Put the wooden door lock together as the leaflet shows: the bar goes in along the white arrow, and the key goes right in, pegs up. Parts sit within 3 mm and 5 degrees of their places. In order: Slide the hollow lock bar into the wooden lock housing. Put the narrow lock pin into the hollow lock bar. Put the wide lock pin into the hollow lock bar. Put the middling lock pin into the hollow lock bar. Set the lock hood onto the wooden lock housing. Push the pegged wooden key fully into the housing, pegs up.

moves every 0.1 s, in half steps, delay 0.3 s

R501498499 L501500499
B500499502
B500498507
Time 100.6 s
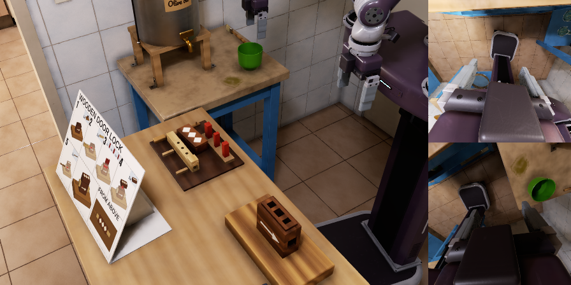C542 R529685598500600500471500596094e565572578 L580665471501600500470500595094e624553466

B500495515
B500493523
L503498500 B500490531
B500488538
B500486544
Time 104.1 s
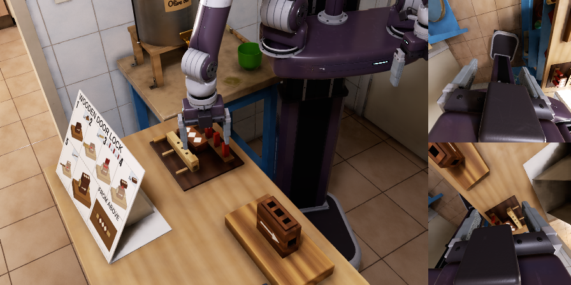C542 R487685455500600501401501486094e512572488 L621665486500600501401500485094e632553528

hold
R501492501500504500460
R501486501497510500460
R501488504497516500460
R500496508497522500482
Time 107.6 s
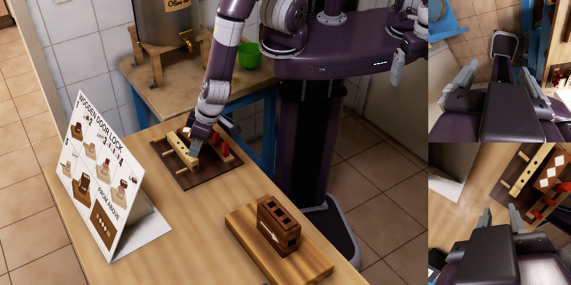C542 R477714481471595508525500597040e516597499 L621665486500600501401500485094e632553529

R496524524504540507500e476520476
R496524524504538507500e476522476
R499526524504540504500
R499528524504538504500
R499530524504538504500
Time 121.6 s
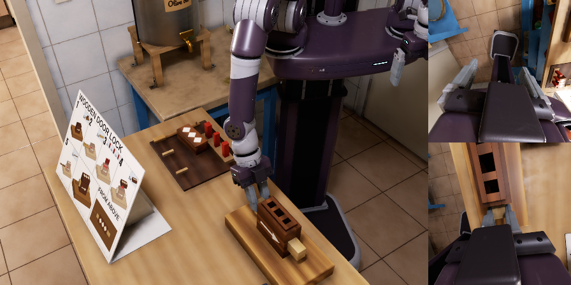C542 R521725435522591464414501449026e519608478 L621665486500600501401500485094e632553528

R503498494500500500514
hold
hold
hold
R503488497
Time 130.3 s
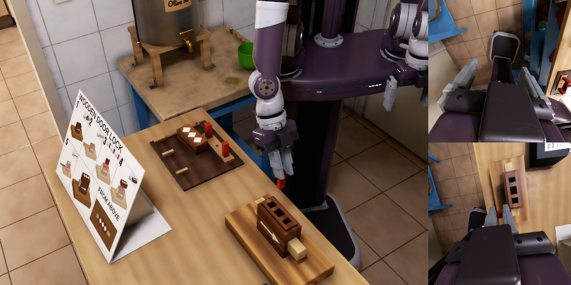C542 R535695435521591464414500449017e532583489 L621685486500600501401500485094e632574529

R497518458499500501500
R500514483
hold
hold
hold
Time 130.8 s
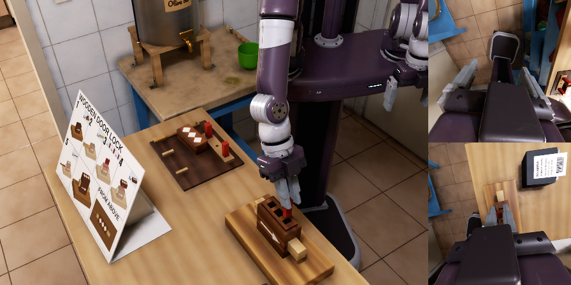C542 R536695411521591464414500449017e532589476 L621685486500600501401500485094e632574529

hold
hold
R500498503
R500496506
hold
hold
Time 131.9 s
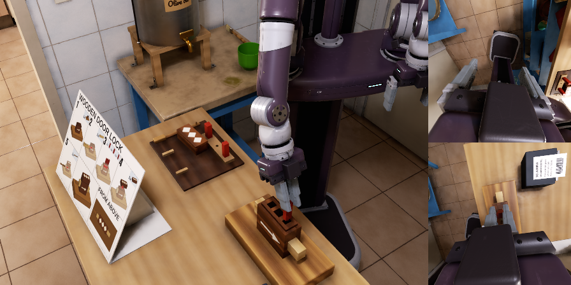C542 R536696411521591463414500449017e532590475 L621685486500600501401500485094e632574529

R503504500
R503502497
R503504500
R500506503
hold
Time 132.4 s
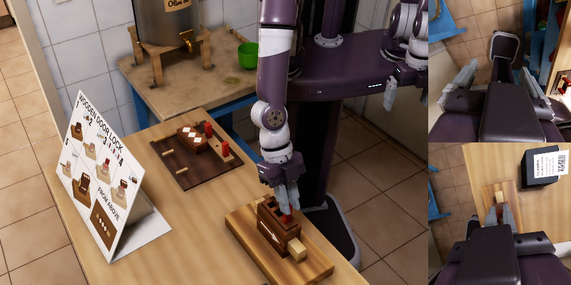C542 R536699411521590461413499451017e531592475 L621685486500600501401500485094e632574529

hold
R501498501
hold
hold
hold
R500512503
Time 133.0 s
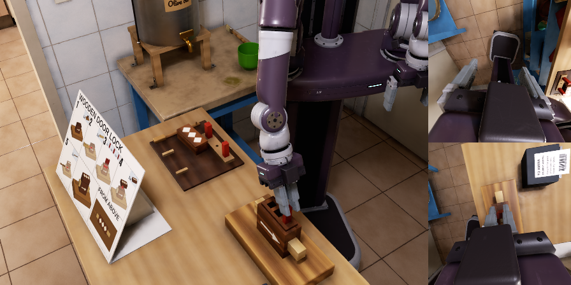C542 R536700411521590461413499451017e531593474 L621685486500600501401500485094e632574529

R500524503
R501530501
R501530501
R500524503
R500516503497500500500
R500512503
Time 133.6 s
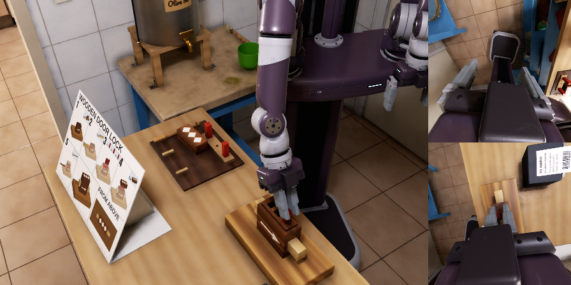C542 R536705411521590461413500451017e531596472 L621685486500600501401500485094e632574529

R500510503
hold
hold
hold
R500500503
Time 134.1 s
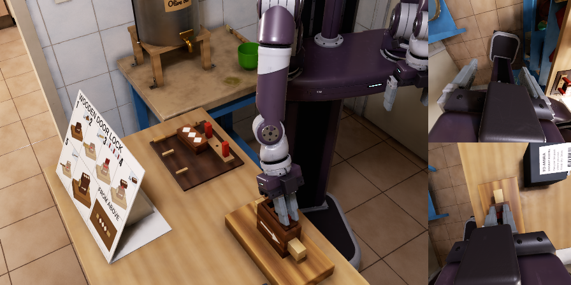C542 R536710411521589460413499451017e530599471 L621685486500600501401500485094e632574529

R500500503500500500519
hold
hold
hold
R501496501
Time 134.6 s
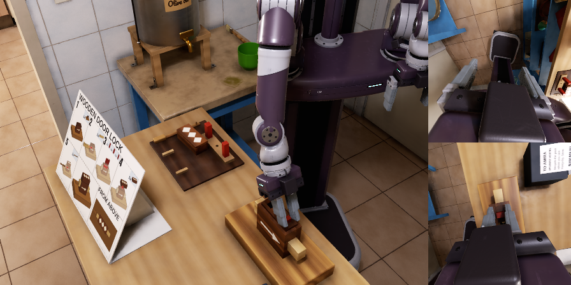C542 R535710411521589460413499451036e530600471 L621685486500600501401500485094e632574529

R501484501
R500470503
R494474517
R488486535
R475498565
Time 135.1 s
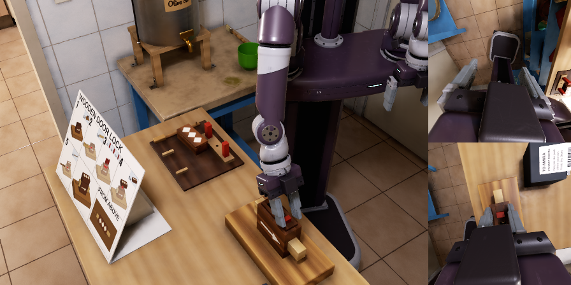C542 R536708411521589460413499451036e530599471 L621685486500600501401500485094e632574529

R465506589
R460512604503500500500
R457514606e472490551
R457514609e472494551 Le500498500
R457516609e471496553
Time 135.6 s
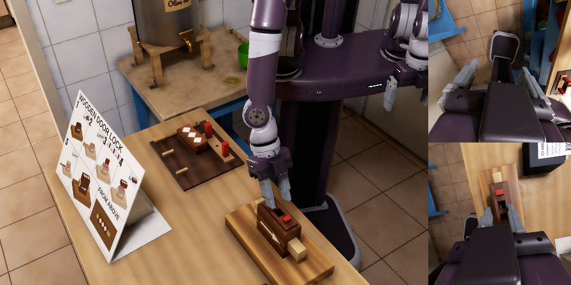C542 R530707426521589460413499451036e528595480 L621685486500600501401500485094e632574529

R457516609
R457516609
R457514609503500503500
R457516609
R458516608504500501500
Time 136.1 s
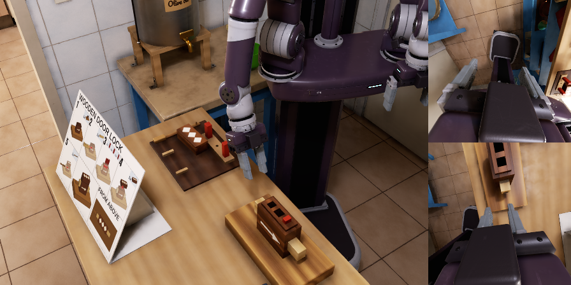C542 R518711453522589460413499451036e520594494 L621685486500600501401500485094e632574529

R457516609
R456516608
R457518609
R457516609504500501500e465514567 Le500498500
R457516609e469516568
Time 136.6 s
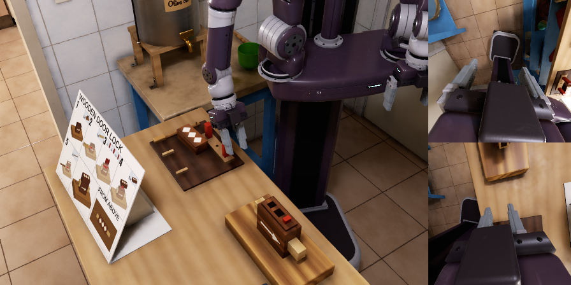C542 R506714481521589461413499451036e511595509 L621685486500600501401500485094e632574529

R457516609e475518568 Le500498500
R458518608506500500500e478522565 Le500498500
R458522605
R461526599
R471532575
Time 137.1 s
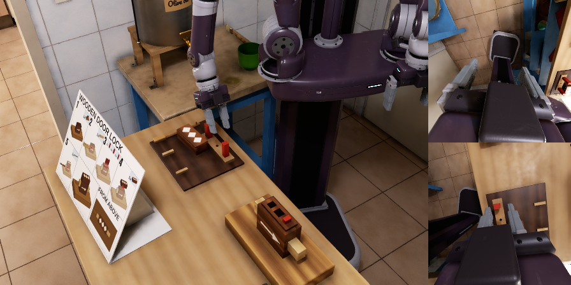C542 R495718508521590461413499451036e502599528 L621685486500600501401500485094e632574529

R483534545
R493522521
hold
R501500499
hold
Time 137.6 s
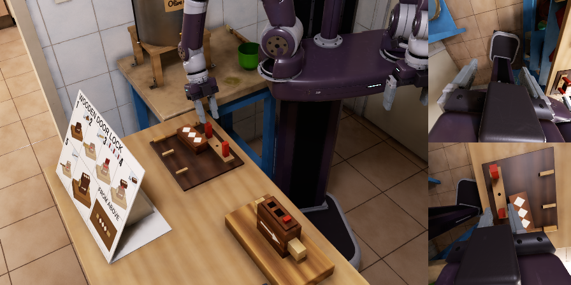C542 R487725526521590462413500451036e495607541 L621685487500600501401500485094e632574529

R501502499
R500510500
R500520500
R500526497501502501500
R501524499
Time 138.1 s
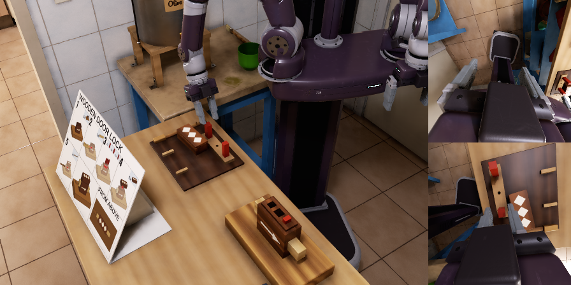C542 R487726527521590463413500451036e494608542 L621685486500600501401500485094e632574529

R503514500
hold
hold
R501498499500500500464
hold
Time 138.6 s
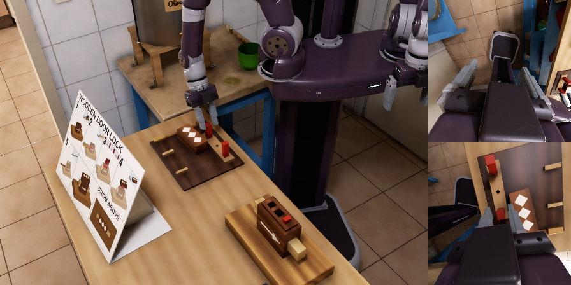C542 R487732527520591463412500452036e492613543 L621685486500600501401500485094e632574529

hold
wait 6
R503498497
hold
hold
hold
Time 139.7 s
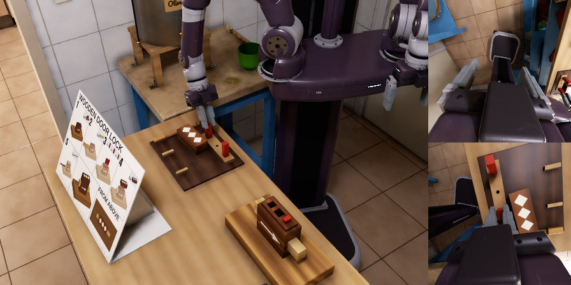C542 R487732527521591463412500452017e492613542 L621685486500600501401500485094e632574529

R503478500
R501456499
R503430497
R507414487500498500500
R520416460
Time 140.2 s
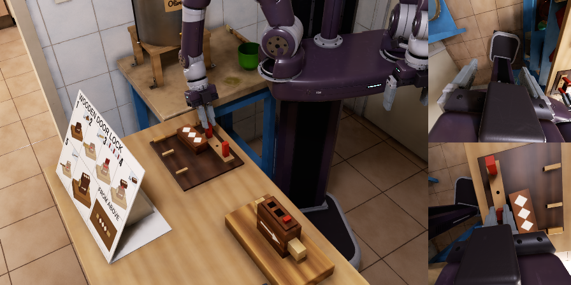C542 R487732526521591463412500452017e492611542 L621685486500600501401500485094e632574529

R531430429
R539450406
R542464398
R545472395
R545476395496498499500e527476447
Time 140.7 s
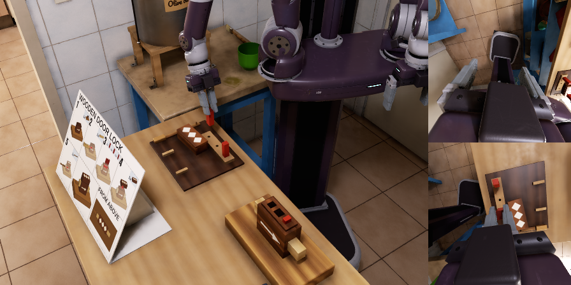C542 R490712519520591464413500451017e505595534 L621685486500600500401500485094e632574529

R546476394e518474448 Le500500500
R545478395e521480450
R546480394e532488453
R544476392e535490456
R546476394e531490457 Le500502497
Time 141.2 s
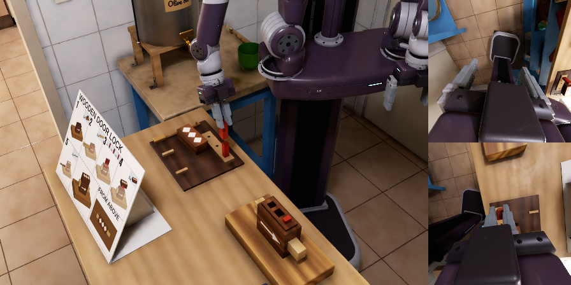C542 R501705493521591465413500450017e514588519 L621685486500600501401500485094e632573528

R546476394
R546476394497498500500
R545476395
R545476395497498497500
R545478395
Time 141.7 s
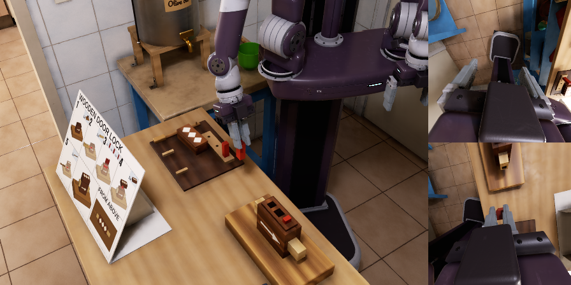C542 R512700466520591465413500450017e522584507 L621685486500600501401500485094e632574529

R546478394
R546478394
R545482395
R540490402
R532504428
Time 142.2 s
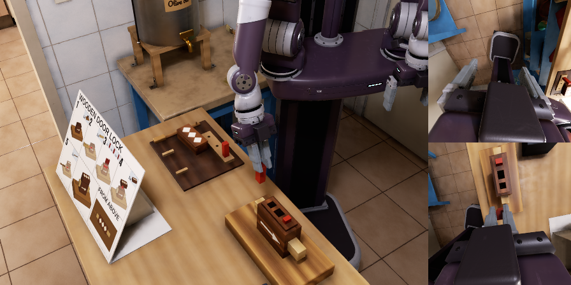C542 R523695439521591465414500449017e527584494 L621685486500600501401500485094e632574529

R519516457
R510512482
hold
hold
hold
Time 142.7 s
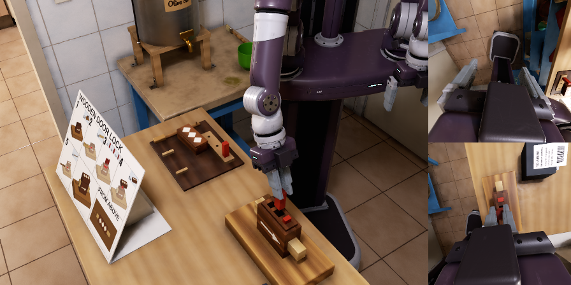C542 R532695418521591465414500449017e530588481 L621685486500600501401500485094e632574529

hold
hold
hold
hold
hold
R497510509500498500500
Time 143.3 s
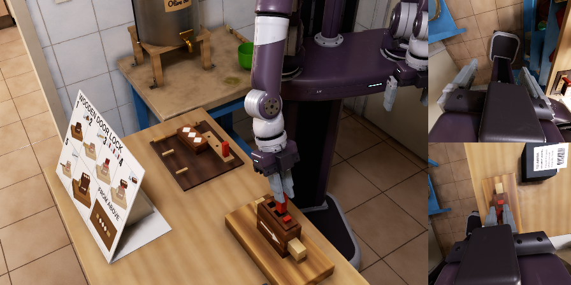C542 R533695417521591464414500449017e530589480 L621685486500600501401500485094e632574529

R494520509
R496518507
R500510503
R501504499
R503502497
R501504501
R500506503
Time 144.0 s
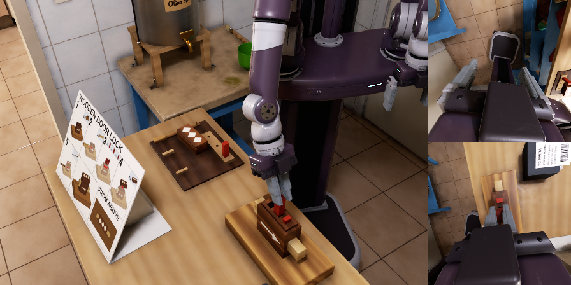C542 R532699418522591465414500448017e529591479 L621685486500600501401500485094e632574529

R500504503
hold
hold
hold
hold
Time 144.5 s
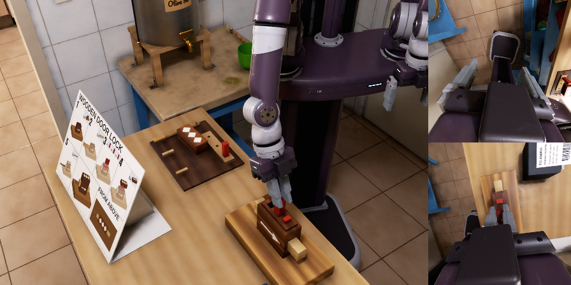C542 R532701418522591465414500449017e529592478 L621685486500600501401500485094e632574529

R500510503
R500524503
R500530503
R501530501
R501522501
R500516503
R500512503
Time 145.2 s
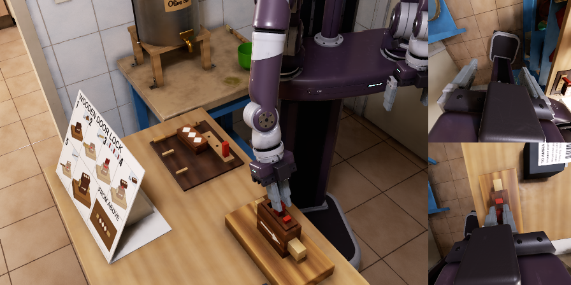C542 R532705418522591465414500449017e529595476 L621685486500600501401500485094e632574529

R500512503
hold
hold
R501502501500500500500
hold
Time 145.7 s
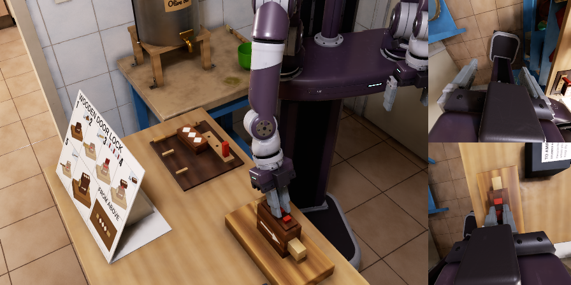C542 R532710418522591465414500449017e528599475 L621685486500600501401500485094e632574529

hold
R501502501500500500519
hold
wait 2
R501496501
R501484501
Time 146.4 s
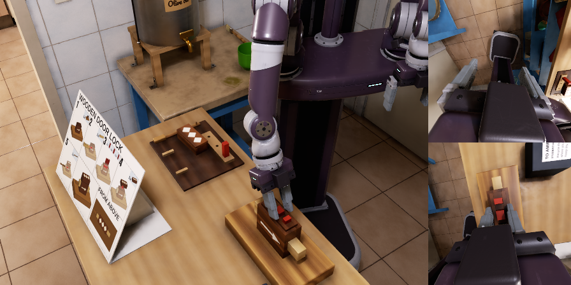C542 R532710418522591464414500449036e528599475 L621685486500600501401500485094e632574529

R501472504
R494474517
R488488535
R479504564
R471516589
R463520604e479500552
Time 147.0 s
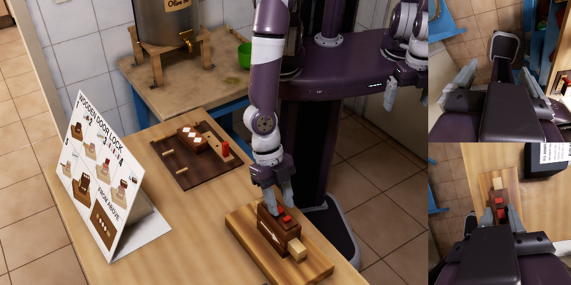C542 R531707419522591464414500449036e528596477 L621685486500600501401500485094e632574529

R461522608501502501500e478502554 Le499502501
R463526609501502501500e478506554
R463526609
R461526608
R461526608501502501500
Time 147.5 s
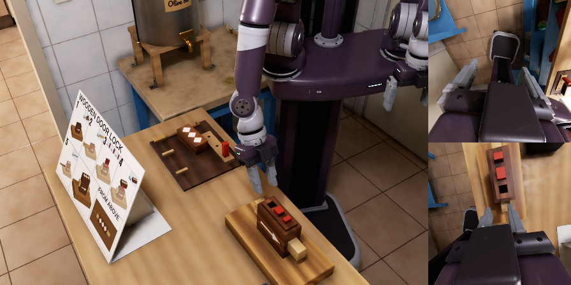C542 R523710441522591464414500449036e524596489 L621685486500600501401500485094e632574529

R463528609
R463528609
R461526608
R461526608
R461526608e447516557
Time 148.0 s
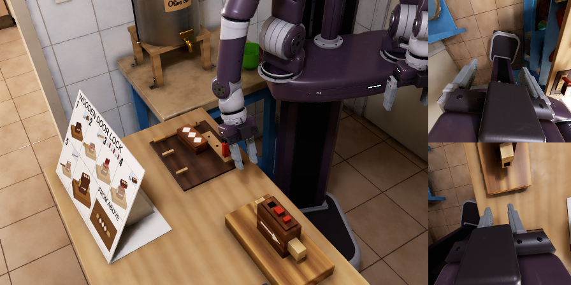C542 R513717468521590463413500450036e517599505 L621685486500600501401500485094e632574530

R464526602504502501500
R471522584
R481516560
R492506531
R497502511
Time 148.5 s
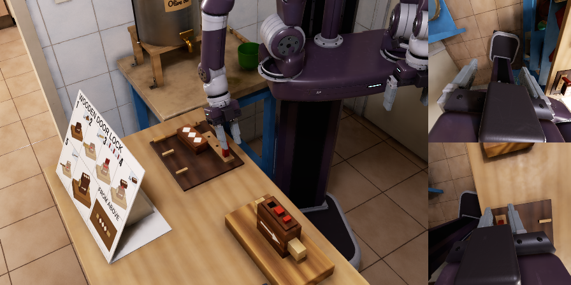C542 R503724495521590462413500451036e505604520 L621685486500600501401500485094e632574529

hold
hold
hold
hold
R503510500
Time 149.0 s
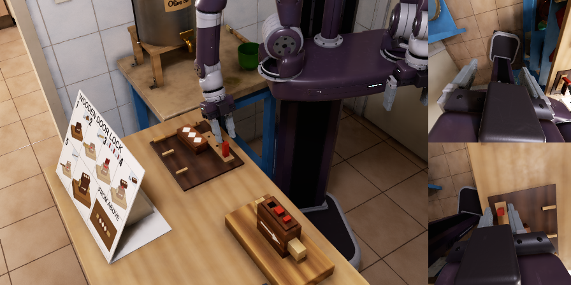C542 R500726503521591463413500451036e502605525 L621685486500600501401500485094e632574529

R504524499
R504530499500502500500
R503526500
R503514500
R503504500
